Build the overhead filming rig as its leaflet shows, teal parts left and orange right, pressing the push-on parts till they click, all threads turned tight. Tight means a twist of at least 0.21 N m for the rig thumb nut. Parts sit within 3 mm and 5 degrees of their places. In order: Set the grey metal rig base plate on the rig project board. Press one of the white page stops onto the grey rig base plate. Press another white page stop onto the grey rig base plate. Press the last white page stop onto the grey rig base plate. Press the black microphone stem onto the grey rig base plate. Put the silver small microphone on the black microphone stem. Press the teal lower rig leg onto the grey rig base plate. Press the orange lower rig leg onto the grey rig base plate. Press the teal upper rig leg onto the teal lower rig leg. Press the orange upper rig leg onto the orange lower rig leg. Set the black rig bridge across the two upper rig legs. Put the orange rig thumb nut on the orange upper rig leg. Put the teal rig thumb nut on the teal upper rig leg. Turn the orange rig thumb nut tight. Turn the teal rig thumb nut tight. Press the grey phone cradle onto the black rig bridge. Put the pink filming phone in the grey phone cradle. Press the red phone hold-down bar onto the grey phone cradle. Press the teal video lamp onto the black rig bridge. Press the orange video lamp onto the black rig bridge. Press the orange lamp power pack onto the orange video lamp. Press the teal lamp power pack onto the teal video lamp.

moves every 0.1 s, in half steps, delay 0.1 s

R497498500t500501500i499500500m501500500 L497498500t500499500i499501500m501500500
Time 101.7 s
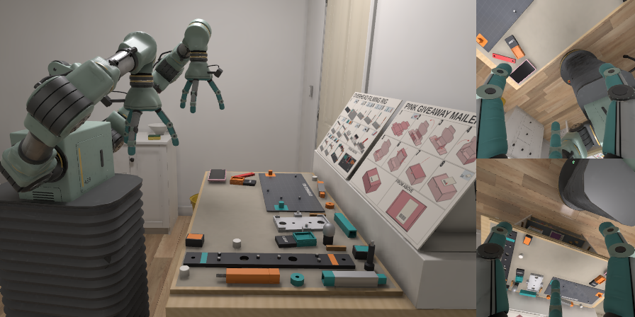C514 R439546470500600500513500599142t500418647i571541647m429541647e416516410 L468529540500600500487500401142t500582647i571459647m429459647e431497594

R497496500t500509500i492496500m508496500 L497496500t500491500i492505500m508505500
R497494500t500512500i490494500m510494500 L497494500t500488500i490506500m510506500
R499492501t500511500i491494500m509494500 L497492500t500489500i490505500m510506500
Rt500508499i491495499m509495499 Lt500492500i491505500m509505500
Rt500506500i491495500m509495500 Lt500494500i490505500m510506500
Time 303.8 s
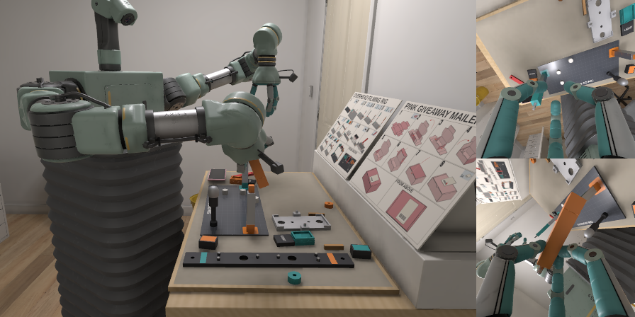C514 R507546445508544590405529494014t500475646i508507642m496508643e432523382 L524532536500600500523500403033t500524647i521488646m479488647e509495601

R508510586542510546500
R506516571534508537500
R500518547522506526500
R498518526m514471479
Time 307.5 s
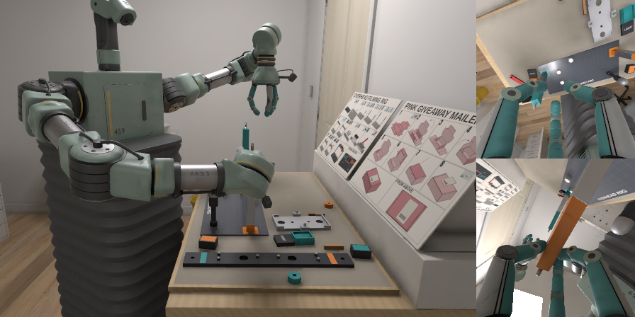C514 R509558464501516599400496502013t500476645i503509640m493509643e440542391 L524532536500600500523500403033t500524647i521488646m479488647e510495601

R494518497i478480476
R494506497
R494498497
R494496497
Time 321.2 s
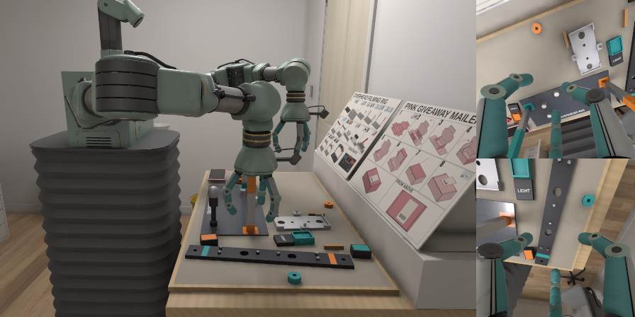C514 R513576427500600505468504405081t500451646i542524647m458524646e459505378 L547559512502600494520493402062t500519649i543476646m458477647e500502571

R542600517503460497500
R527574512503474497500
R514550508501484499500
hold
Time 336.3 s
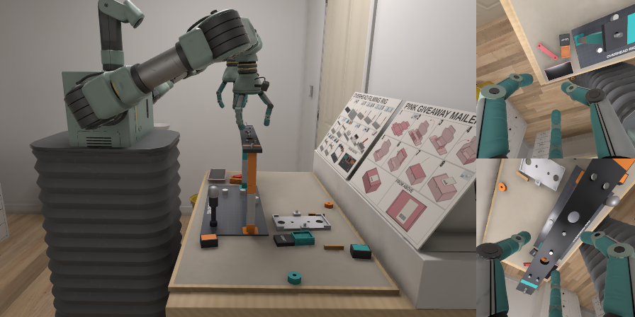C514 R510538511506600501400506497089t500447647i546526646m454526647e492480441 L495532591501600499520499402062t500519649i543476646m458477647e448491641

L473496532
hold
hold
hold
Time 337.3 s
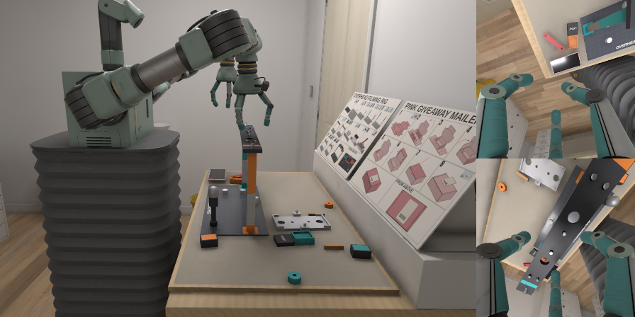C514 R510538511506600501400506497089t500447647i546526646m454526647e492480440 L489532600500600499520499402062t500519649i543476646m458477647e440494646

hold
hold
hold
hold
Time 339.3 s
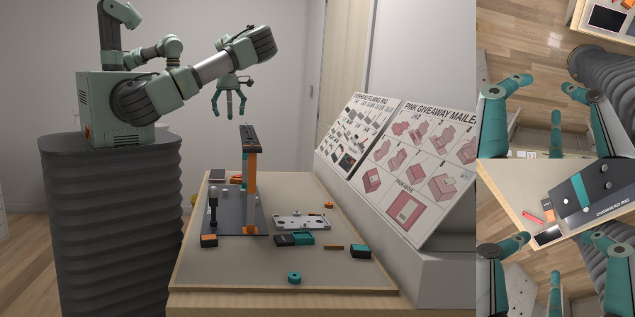C514 R493538568505600504417506445089t500447647i546526646m454526647e515480498 L428532632501600500569499428062t500519649i543476646m458477647e363494645

hold
hold
hold
hold
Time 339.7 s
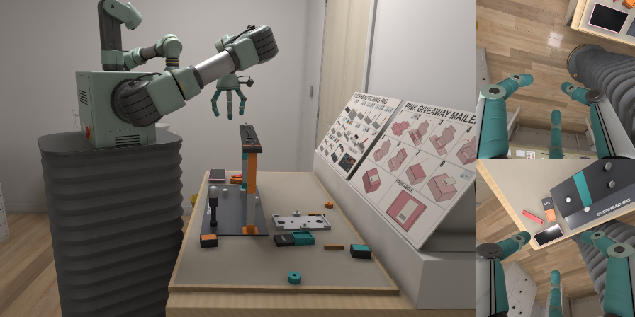C514 R493538568504600504417506444089t500447647i546526646m454526647e515480499 L428532632500600500569499428062t500519649i543476646m458477647e362494645

R511494488500506500500t500503500i494497500m506497500
R529490478500512500500t500508500i489494500m511494500
R562484459501524501500t500509500i489494500
R588478443500534503500t500511500i490494500m510494500
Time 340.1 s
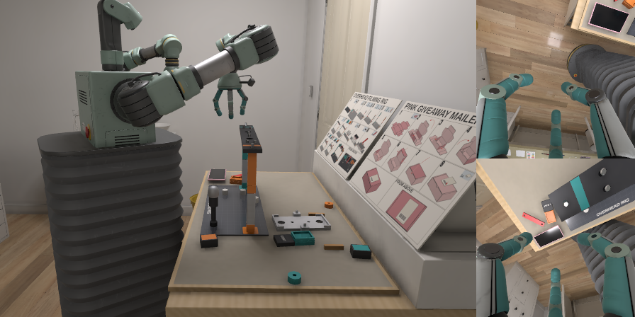C514 R495537566505600504415506448076t500452647i539523646m461522647e515480498 L428532632501600500569499428062t500519649i543476646m458477647e362494645

R610474428500544503500t500512500i490494500m510494500
R620472420500550503500t500512500i490494500m510494500
R627476418500552503500t500506500i499500500m503498500
R630480415500552503500t500509498i490494497m511494497
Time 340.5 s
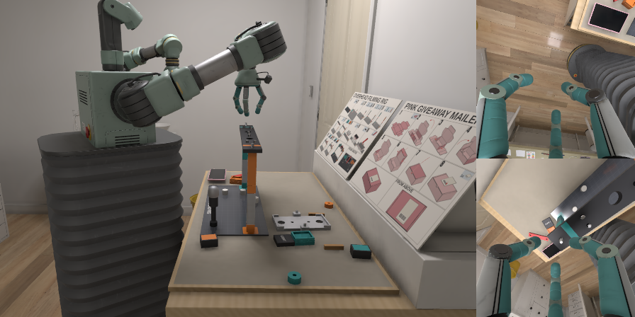C514 R513533555504600503405505470049t500466647i528516646m472516647e519480485 L428532632500600500569499428062t500519649i543476646m458477647e362494645

R630488415500552503500t500504500i497498500m503498500
R631494414500552503500t500509497i489494496m511494496
R630500415501552501500t500519492i478487489m522488489
R628506417500552500500t500504499i496498499m504498499
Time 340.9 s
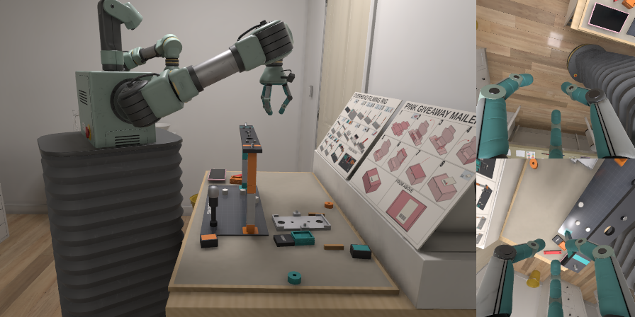C514 R534531542502600503400502499032t500475645i520512644m480511644e521481472 L428532632501600500569499428062t500519649i543476646m458477647e362494645

R617528423499552501500t500494503i508505504m492505504
R603552432499552501500i514508507
R585586443499552501500
R572612452499552501500m496502501
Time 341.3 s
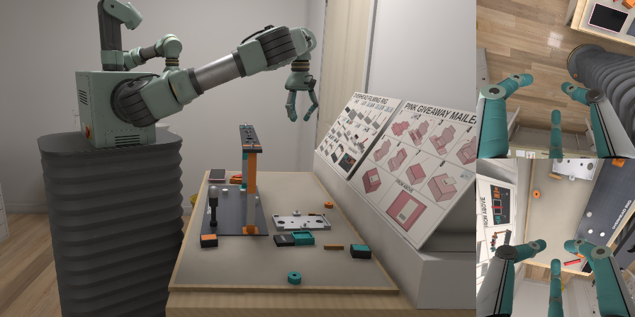C514 R554537530502600502404501529035t500473646i522513646m478513646e523485465 L428532632501600500569499428062t500519649i543476646m458477647e362494645

R563628458499552501500
R559634459500554500500
R556636460500554500500
R556638460500552500500
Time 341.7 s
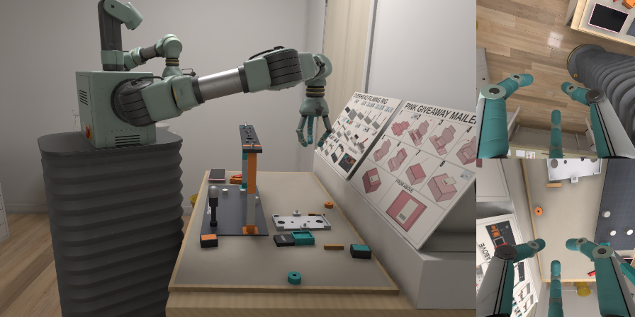C514 R565558523501600501417500556039t500472647i524514646m476514646e527497462 L428532632500600500569499428062t500519649i543476646m458477647e362494645

R556638460499552501500
R555636461499550501500
R551626465500546500500
R540614471499538499500
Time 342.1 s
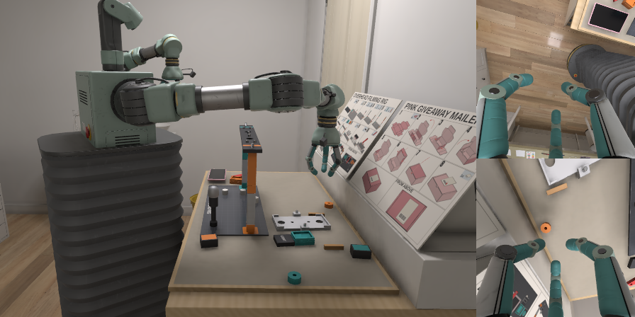C514 R574581517500600500437500578039t500472647i524514646m476514646e529511462 L428532632501600500569499428062t500519649i543476646m458477647e362494645

R527586479499526499500
R514558488499516499500
R505530494
hold
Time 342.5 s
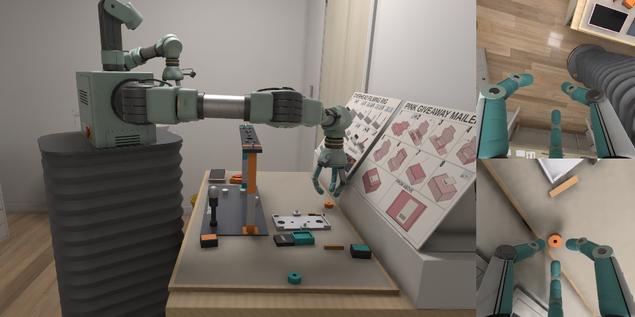C514 R579595514500600499449501586039t500472647i524514646m476514646e530521465 L428532632500600500569499428062t500519649i543476646m458477647e362494645

hold
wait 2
R497502497
R499508499
R497520500503500500500
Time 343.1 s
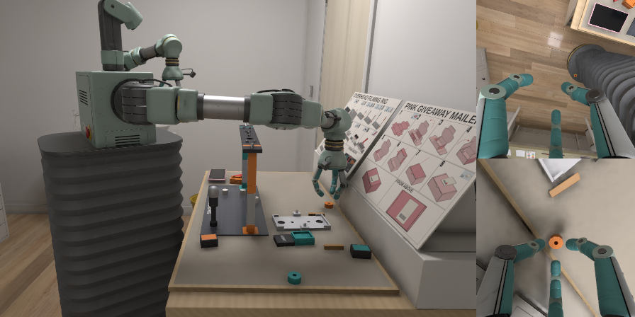C514 R579596514500600499450501586039t500472647i524514646m476514646e530523465 L428532632500600500569499428062t500519649i543476646m458477647e362494645

R499528501
R497534500
R499536499
R499530499
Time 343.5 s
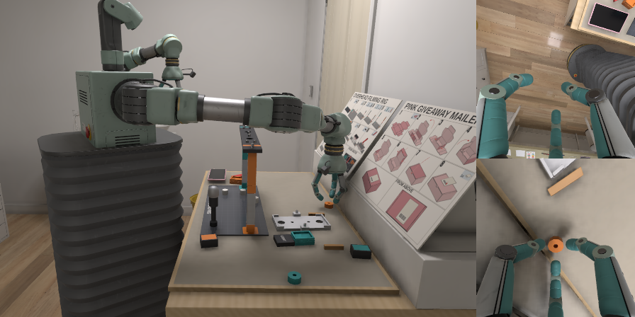C514 R579600514500600500450500586039t500472647i524514646m476514646e530526466 L428532632500600500569499428062t500519649i543476646m458477647e362494645

R497522497
R496512499
hold
hold
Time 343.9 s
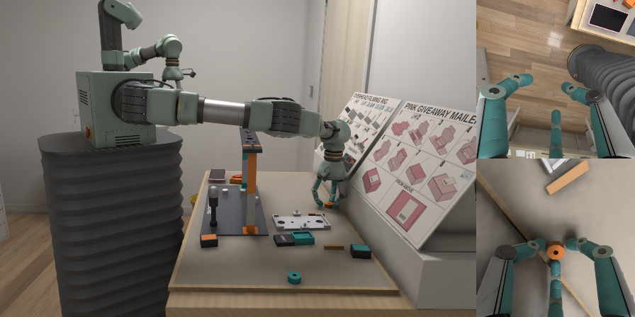C514 R579605514500600500450500586039t500472647i524514646m476514646e529528466 L428532632500600500569499428062t500519649i543476646m458477647e362494645

hold
Rt500504500i497498500m503498500
Rt500505500i496498500m504498500
Rt500505500i496498500m504498500
Rt500505500i496498500m504498500
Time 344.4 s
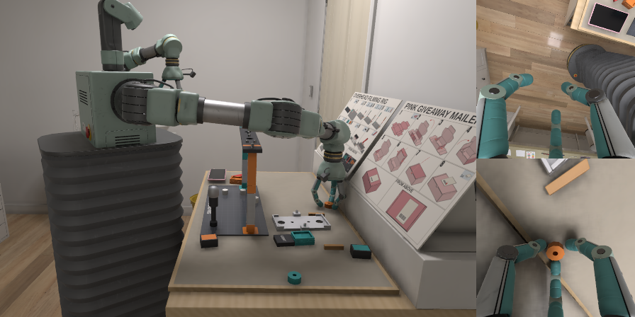C514 R579605515500600500450500586034t500475647i522513647m478513646e529528466 L428532632500600500569499428062t500519649i543476646m458477647e362494645

Rt500505500i496497500m504498500
Rt500505500i496497500m504498500
Rt500501500i500499500m504497500
Rt500504498i495497498m505497498
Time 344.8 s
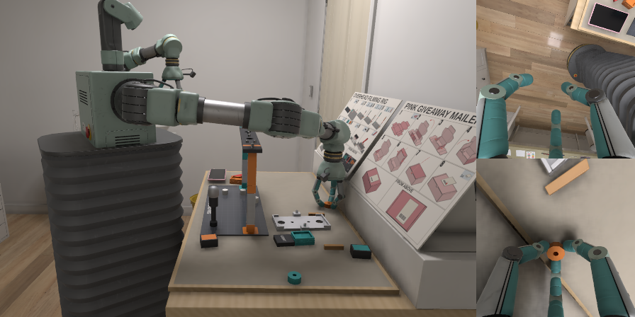C514 R579605515500600500450500586026t500480647i519511647m481511647e529528466 L428532632500600500569499428062t500519649i543476646m458477647e362494645

Rt500508496i490494495m509494495
Rt500512494i485492492m513492492
Rt500511495
hold
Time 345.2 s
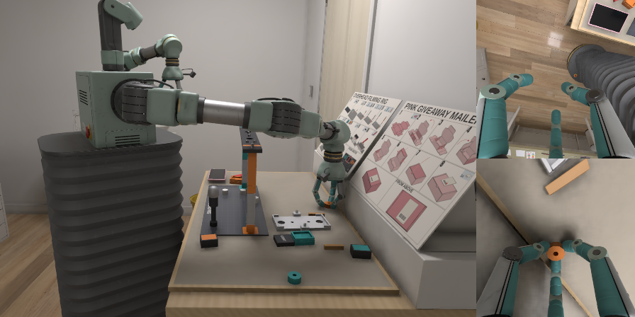C514 R579605515500600500450500586024t500481646i518510646m483510646e529528466 L428532632500600500569499428062t500519649i543476646m458477647e362494645

Rm512492494
hold
hold
R499488499
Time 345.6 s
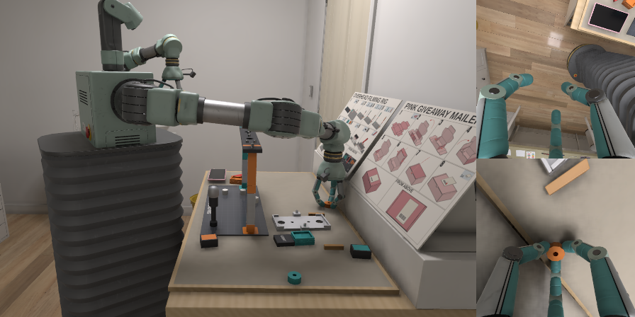C514 R579605515500600500450500586023t500481646i517510646m483510646e529528466 L428532632500600500569499428062t500519649i543476646m458477647e362494645

R497476497
R493450493500502500500
R487424488500506500500
R477392481500514500500
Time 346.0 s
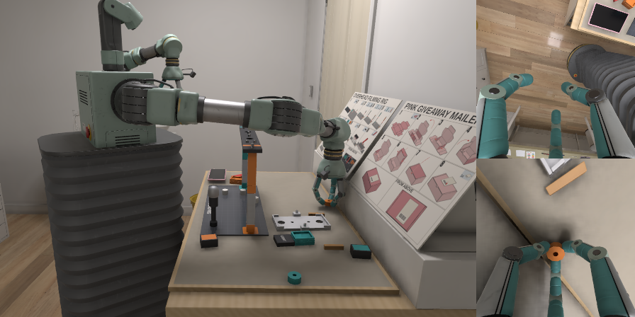C514 R579603514500600500450500586023t500481646i517510646m483510646e530527465 L428532632500600500569499428062t500519649i543476646m458477647e362494645

R466372474500520500500
R458358469500524500500
R455352466500526500500
R453348465499526501500i488492494
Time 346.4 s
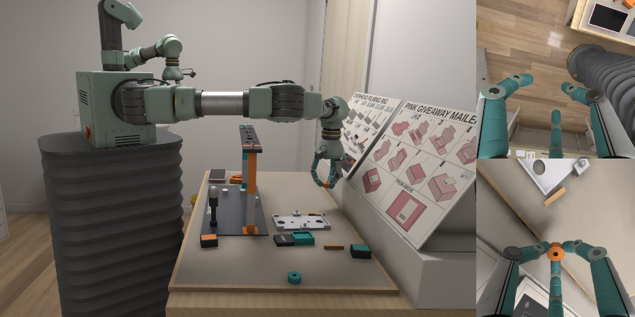C514 R575584511501600500458500591023t500481646i517510646m483510646e529515457 L428532632500600500569499428062t500519649i543476646m458477647e361494645

R452346467500528503500
R452346467500528503500
R453348465500528500500
R450354462500528500500
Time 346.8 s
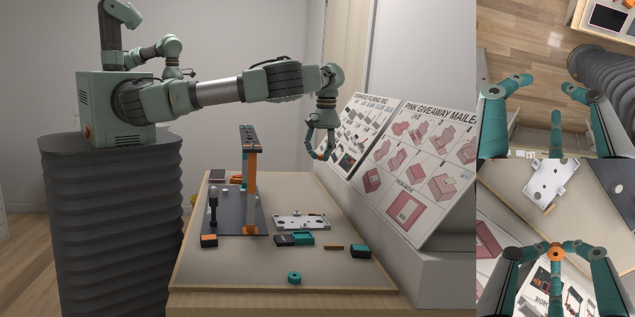C514 R567559506500600501473500596023t500481646i517510646m483510646e526502448 L428532632500600500569499428062t500519649i543476646m458477647e362494645

R443364458500528500500
R429390448499528501500
R412420436499526501500
R393454421499526501500
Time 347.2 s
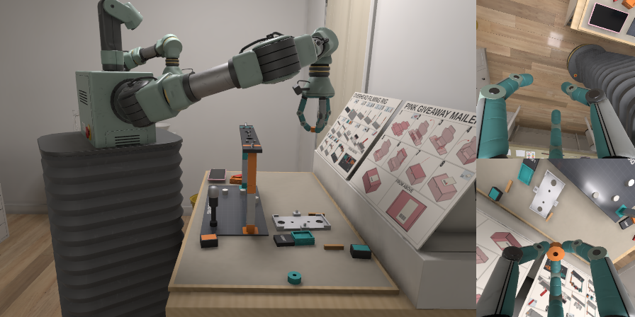C514 R558537500501600500488500599023t500481646i517510646m483510646e521491440 L428532632500600500569499428062t500519649i543476646m458477647e362494645

R380478411501528501500
R373492405501528501500
R369496403501528501500
R369498403499528501500e444534402
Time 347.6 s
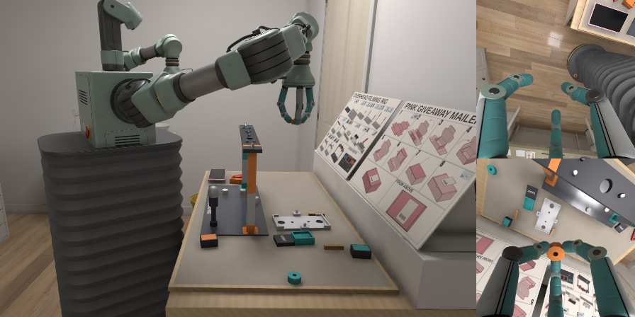C514 R540531486501600501504499600023t500481646i517510646m483510646e513492423 L428532632500600500569499428062t500519649i543476646m458477647e362494645

R372500406499526501500e443538409
R385508418499524501500
R407516433499518501500
R436520454499512501500
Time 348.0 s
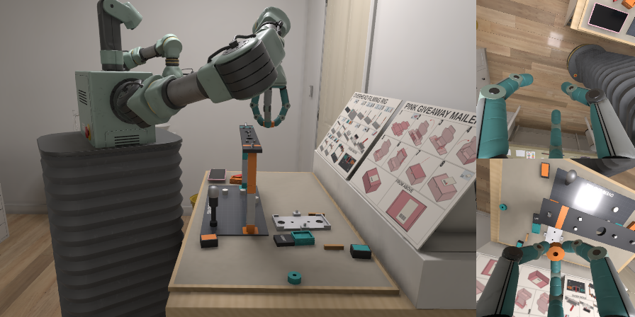C514 R520531471501600501519499598023t500481646i517510646m483510646e504499407 L428532631500600500569499428062t500519649i543476646m458477647e362494645

R464520475499508501500
hold
R493506496
hold
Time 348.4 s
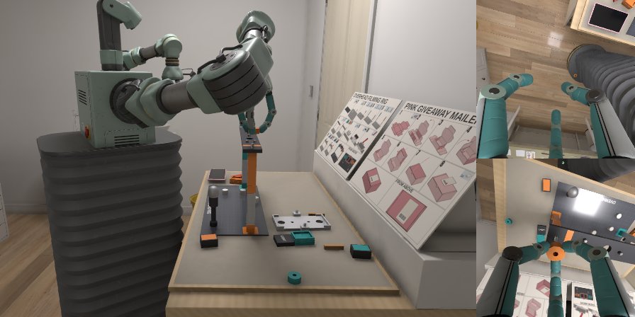C514 R512534465501600500525500597023t500481646i517510646m483510646e500504402 L428532631500600500569500428062t500519649i543476646m458477647e362494645

hold
hold
R496508499
R494518497
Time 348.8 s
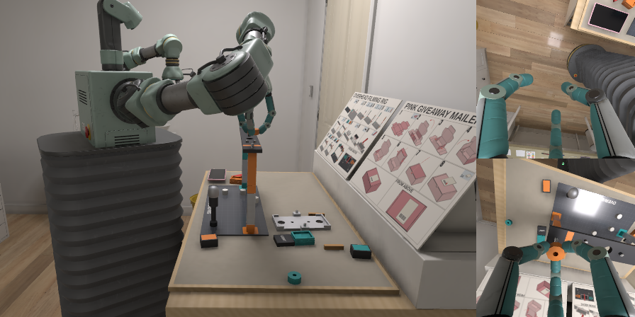C514 R511535465501600500525500597023t500481646i517510646m483510646e500504402 L428532632500600500569500428062t500519649i543476646m458477647e362494645

R494526497
R496528499
R497524500
R497520500
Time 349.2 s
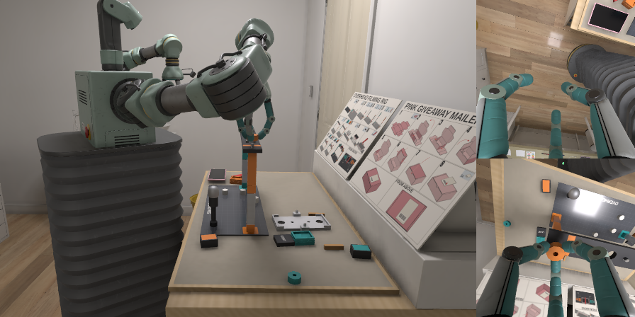C514 R511539465500600500525500597023t500481646i517510646m483510646e499506401 L428532632500600500569499428062t500519649i543476646m458477647e362494645

R499514499
R497512497
hold
hold
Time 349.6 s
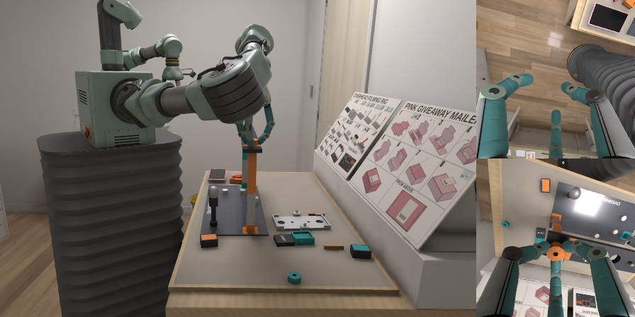C514 R511542465501600500525500597023t500481646i517510646m483510646e499507401 L428532632500600500569499428062t500519649i543476646m458477647e362494645

hold
hold
Ri488491494m513493493
hold
hold
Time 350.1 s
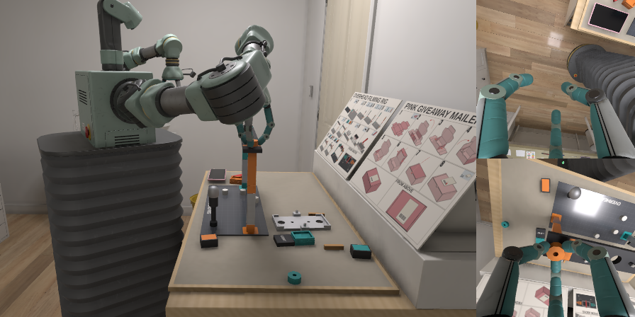C514 R511542465501600500525500597023t500481646i518510646m483511646e499508400 L428532632500600500569499428062t500519649i543476646m458477647e362494645

Rt500505498i494496497m506496497
Rt500499500i499500500m500499500
Rt500498500i501501500m498500500
R497494497t500497500i502501500m498501500
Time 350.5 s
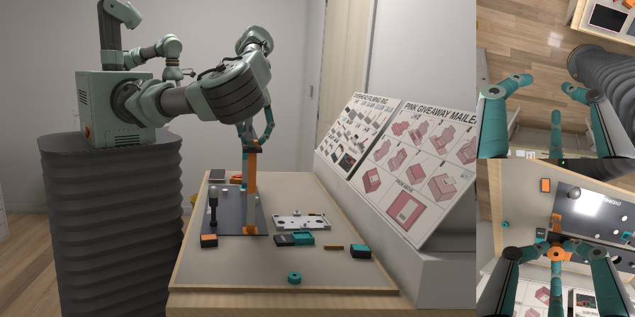C514 R511543465500600500525500597026t500480646i518511647m482512646e499508400 L428532632500600500569500428062t500519649i543476646m458477647e362494645

R497488497t500496500i503502500m497501500
R499478499t500494500i505503500m495502500
R499458499t500495500i504502500m495502500
R499438499t500496500m497501500
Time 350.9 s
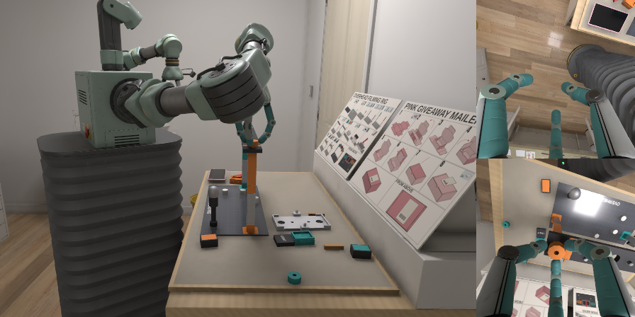C514 R511541465500600500525500597035t500475646i522513647m478513646e499507401 L428532631500600500569499428062t500519649i543476646m458477647e362494645

R497420500
R497412500
R497422500
R497440500
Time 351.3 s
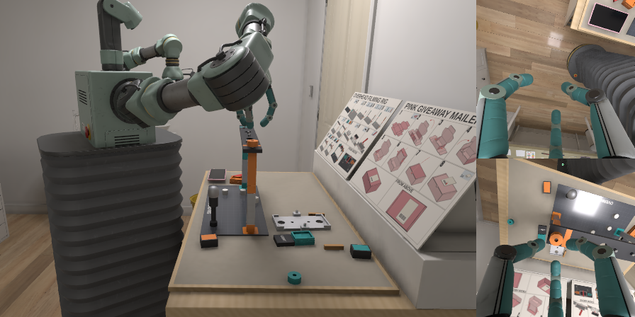C514 R511528465501600500525500597039t500472646i524514647m476514647e500502403 L428532632500600500569500428062t500519649i543476646m458477647e362494645

R499464499
R499480499
hold
hold
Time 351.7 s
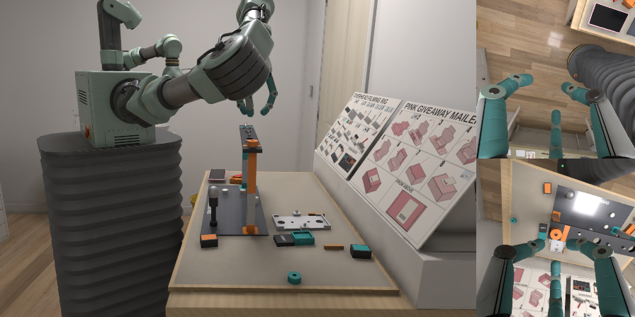C514 R511522465501600500525500597040t500472646i524514647m476514647e500497404 L428532632500600500569499428062t500519649i543476646m458477647e362494645

hold
hold
B501502493
B502507480
B504512465
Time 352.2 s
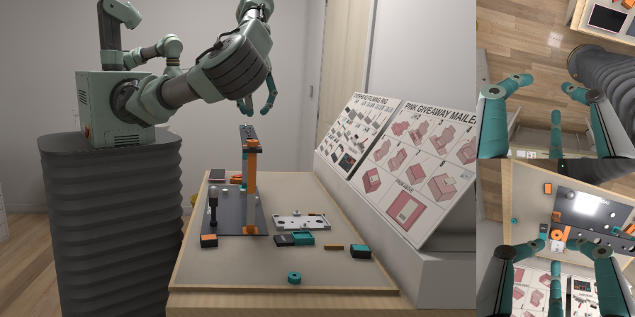C514 R510522464501600500527500596040t500472646i524514647m476514647e500497404 L430532631500600500568500427062t500519649i543476646m458477647e363494646

B506516453
B507520442
B508522434
R496498502 B509524428
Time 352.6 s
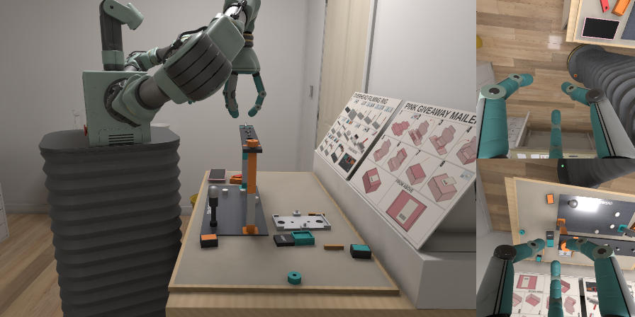C514 R501522456500600500541500591040t500472646i524514647m476514647e484497399 L447532634500600500557500418062t500519649i543476646m458477647e380494656

B510525426
B510525426
B509523430
B508521437
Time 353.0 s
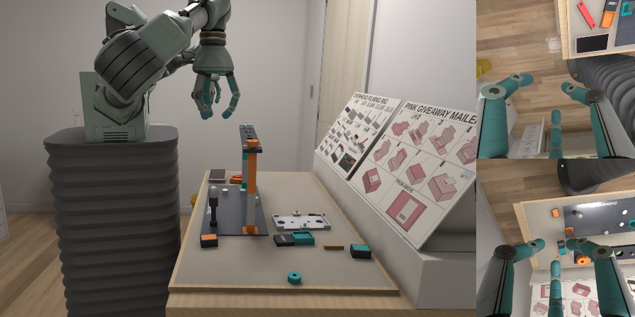C514 R485522447500600500560500580040t500472646i524514647m476514647e456497395 L471532632500600500537499407062t500519649i543476646m458477647e411494669

B507518446
B505514457
B503509470
B502505485
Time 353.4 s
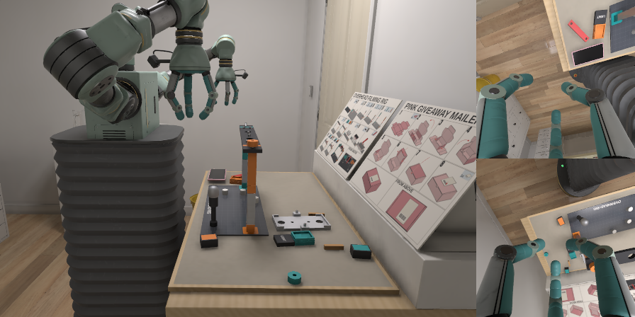C514 R473522443500600499571500570040t500472646i524514647m476514647e434497395 L488532628500600499522499403062t500519649i543476646m458477647e436494673

hold
hold
hold
hold
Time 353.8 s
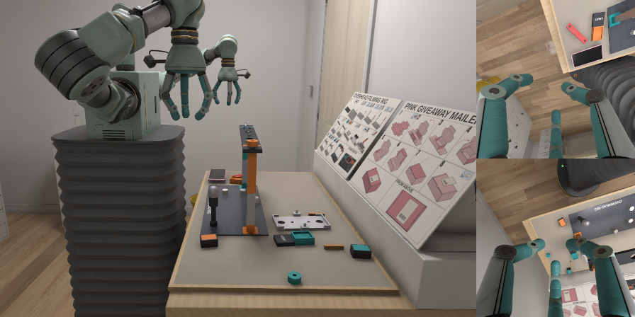C514 R472522442500600500572500569040t500472646i524514647m476514647e431497396 L489532627500600500521500402062t500519649i543476646m458477647e440494673

hold
R500500500
R507508495500504500500
R519522488500508500500
